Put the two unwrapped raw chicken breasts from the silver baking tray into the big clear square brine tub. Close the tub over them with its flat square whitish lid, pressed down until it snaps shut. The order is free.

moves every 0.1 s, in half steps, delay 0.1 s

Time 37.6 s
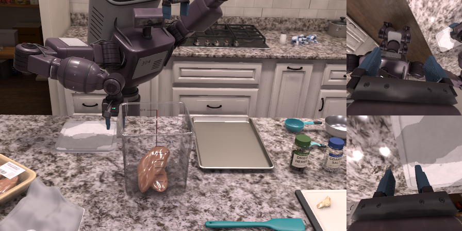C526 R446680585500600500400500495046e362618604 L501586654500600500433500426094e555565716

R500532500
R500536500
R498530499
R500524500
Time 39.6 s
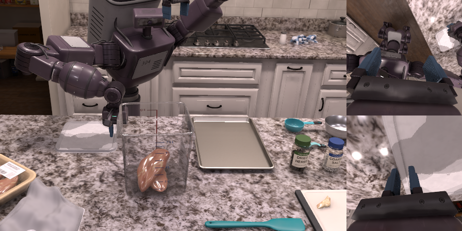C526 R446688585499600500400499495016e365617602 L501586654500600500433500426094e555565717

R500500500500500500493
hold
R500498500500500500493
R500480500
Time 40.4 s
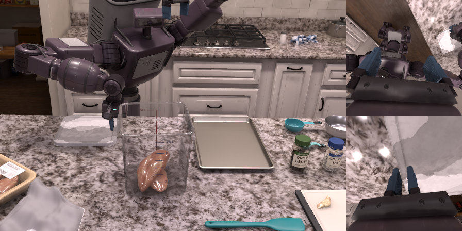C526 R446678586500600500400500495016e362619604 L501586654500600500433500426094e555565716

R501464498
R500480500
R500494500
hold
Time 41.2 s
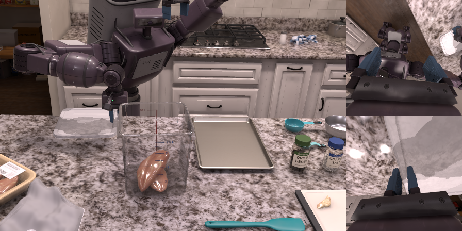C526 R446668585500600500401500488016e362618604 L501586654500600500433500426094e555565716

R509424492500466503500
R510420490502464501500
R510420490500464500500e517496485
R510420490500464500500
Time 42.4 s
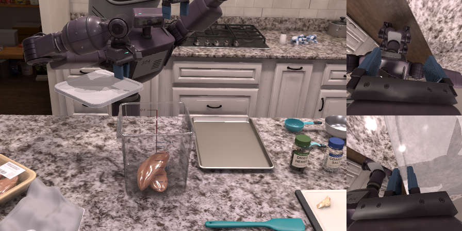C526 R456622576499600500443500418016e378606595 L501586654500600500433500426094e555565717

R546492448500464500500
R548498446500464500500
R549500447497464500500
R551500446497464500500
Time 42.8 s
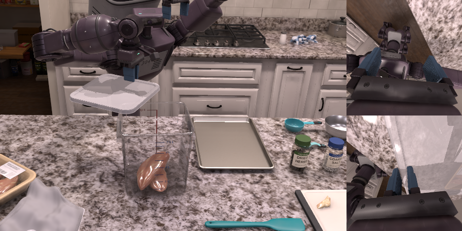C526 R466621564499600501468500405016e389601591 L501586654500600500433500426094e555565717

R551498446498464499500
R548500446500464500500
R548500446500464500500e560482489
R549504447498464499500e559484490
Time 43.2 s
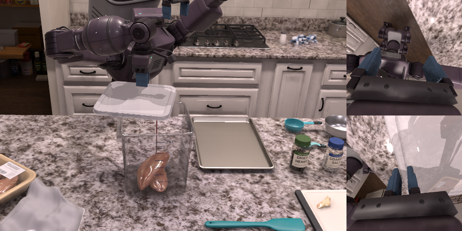C526 R477621553499600501496501400016e402598588 L501586654500600500433500426094e555565717

R547510450497468500500e557492489
R529526467497480500500e536502490
R512538484498490499500e507510495
R501528496e496506499
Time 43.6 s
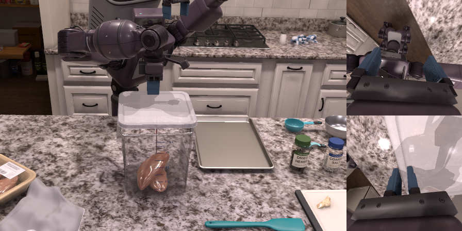C526 R484625546499600500513500401016e410598586 L501586654500600500433500426094e555565717

R501510498
hold
hold
hold
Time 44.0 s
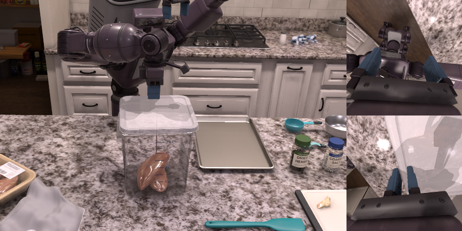C526 R484627545500600500513500401016e410598586 L501586654500600500433500426094e555565717

hold
R501502498
hold
hold
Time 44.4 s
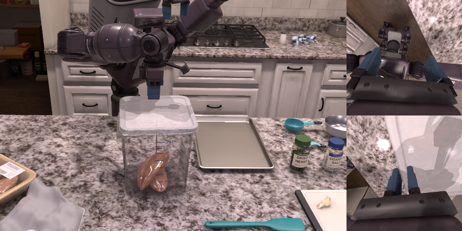C526 R484627545499600500513500401016e410598586 L501586654500600500433500426094e555565716

hold
R500500500
hold
R497504500497500500500
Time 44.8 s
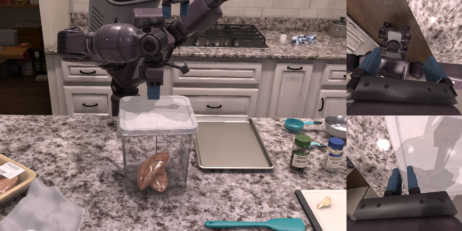C526 R484627545499600500513500401016e410598586 L501586654500600500433500426094e555565716

R492510501496500499500
R490516503
R493518502498500499500
R500514500
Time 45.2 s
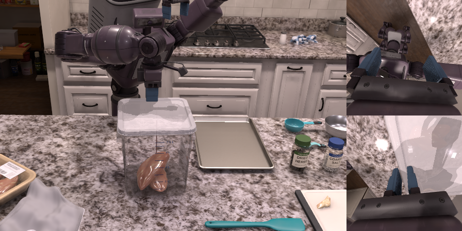C526 R483630546500600499513499401016e407599586 L501586654500600500433500426094e555565716

hold
hold
hold
hold
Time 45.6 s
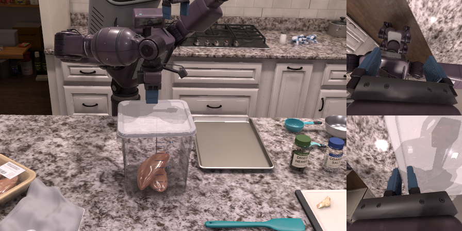C526 R483631545500600499513499401016e407599586 L501586654500600500433500426094e555565716

hold
hold
R500498500
hold
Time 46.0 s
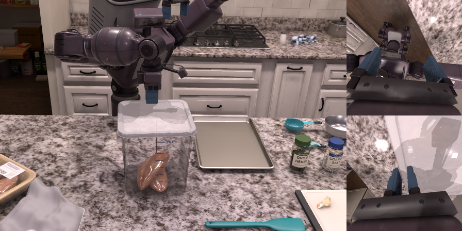C526 R483631545500600499513499401016e407599586 L501586654500600500433500426094e555565716

hold
hold
R500500500500500500516
hold
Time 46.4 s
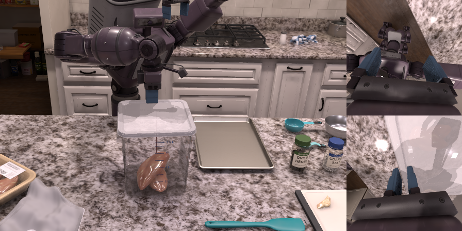C526 R483631546500600499513499401016e407599586 L501586654500600500433500426094e555565716

hold
hold
R500496500500500500492
R502476491
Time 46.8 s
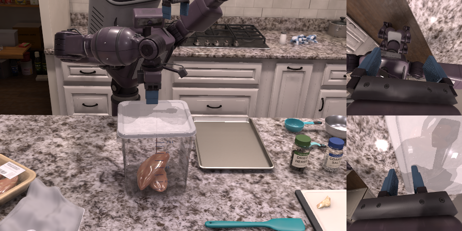C526 R483630546500600499513499401032e407599586 L501586654500600500433500426094e555565716

R505458478
R509466446
R514488417499500502492
R517504404499500502500
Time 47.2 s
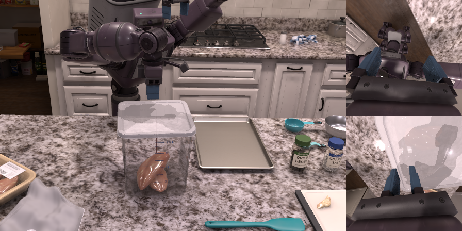C526 R484624537500600499513499401019e412597585 L501586654500600500433500426094e555565717

R516508408498500499492
R510520436498500499500
R503532467497500500496
R498536486
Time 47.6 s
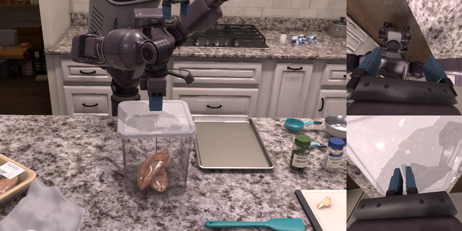C526 R487628521500600499513499401003e429601583 L501586654500600500433500426094e555565716

R499528494500500500497
R500516500500500500500
hold
hold
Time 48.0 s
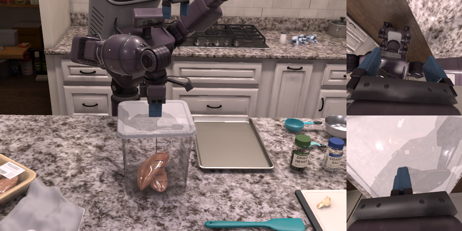C526 R487631520501600498513498401000e428602582 L501586654500600500433500426094e555565717

hold
R500514500
R500522500
R500530500
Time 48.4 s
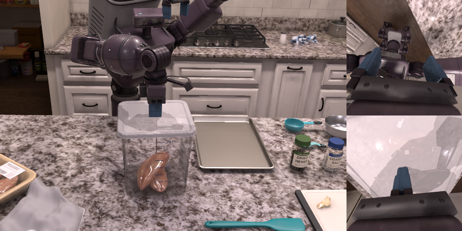C526 R487632520501600498513498401000e428602582 L501586654500600500433500426094e555565717

R500536500e494504498
R502536501
hold
hold
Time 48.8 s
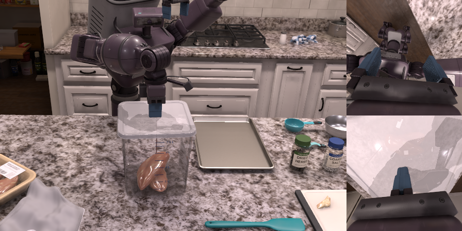C526 R487632520501600497513497401000e428601583 L501586654500600500433500426094e555565716

hold
R502510501
R500482503503500502540
R497450510502500501540
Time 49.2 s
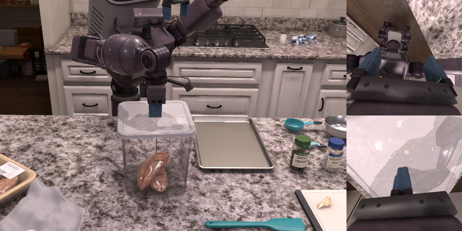C526 R487631520500600498513498401000e429601583 L501587653500600501433500426094e556566716

R490422525500500500540
R475426557500500500540
R466452582500500500540
R460468593502500501540
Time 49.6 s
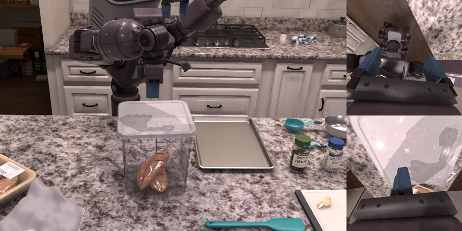C526 R482616532500600498513498401000e419596585 L501585654500600500433500426094e555565717

R460468599503500500540
R461464601501500498540e420494521
R460464596502500501540
R469474575503500502540
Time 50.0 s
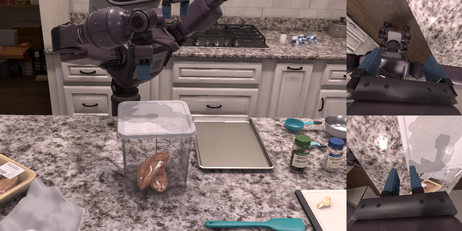C526 R473608553500600497513497401039e401595589 L500585654500600500433500426094e555565717

R480486551502500501540
R490496525502500501540
hold
hold
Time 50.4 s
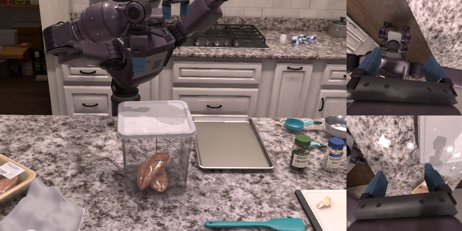C526 R470606560500600498513498401094e397595590 L501586654500600500433500426094e555565716

R503502500
hold
hold
hold
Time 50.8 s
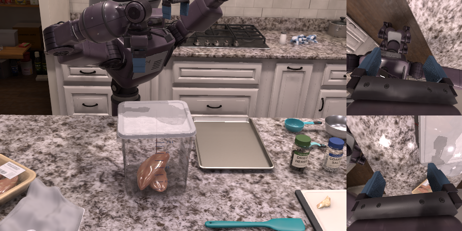C526 R471606560500600498513498401094e397595590 L501586654500600500433500426094e555565716

R500502500
hold
hold
hold
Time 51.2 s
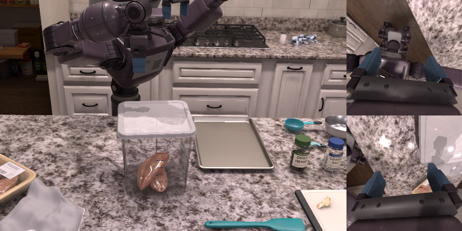C526 R471606560500600498513498401094e397595590 L501586654500600500433500426094e555565716

hold
hold
hold
hold
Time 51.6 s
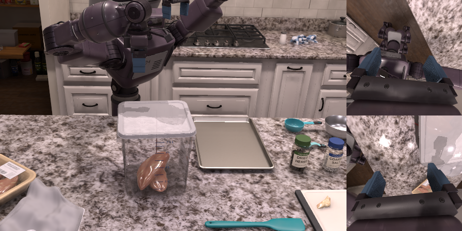C526 R471606560500600498513498401094e397595590 L501586654500600500433500426094e555565716

hold
hold
hold
hold
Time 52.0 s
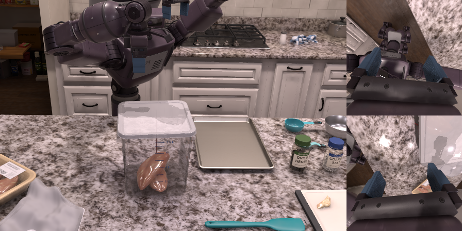C526 R471606560500600498513498401094e397595590 L501586654500600500433500426094e555565716

done
